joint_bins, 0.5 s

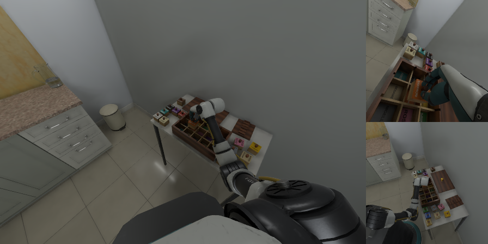R joints 22 17 97 28 -78 -14, 553 -288 126, 8 3 -100, 95 30 8, 9, tips 15 33 124, 24 58 126, 6 57 125, -10 43 56, -22 41 51. Torso joints 447. Base. Camera 66 -32 699, 63 -23 -74, -35 -94 0

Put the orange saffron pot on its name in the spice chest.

126 128 127 128 131 127 0 128 128 128 128 128 128 128 128 128 128 128 128 128 128 128 128 128 128 128
